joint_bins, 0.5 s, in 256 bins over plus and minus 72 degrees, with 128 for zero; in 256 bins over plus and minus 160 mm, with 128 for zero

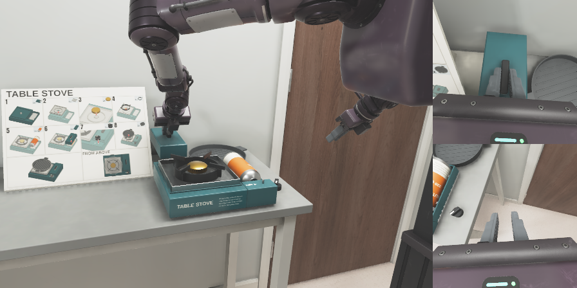R joints 41 64 -88 133 -8 -57 -98, 397 -113 158, 61 20 -77, 32 -95 0, 22. L joints 71 55 -103 78 -17 -18 -77, 673 346 126, 69 -1 -72, -2 -100 0, 13. Torso joints 821. Base. Camera -448 586 476, 89 -33 -33, -34 -94 4

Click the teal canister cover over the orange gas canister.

128 128 128 128 128 128 128 50 139 146 136 169 106 108 140 1 128 128 128 128
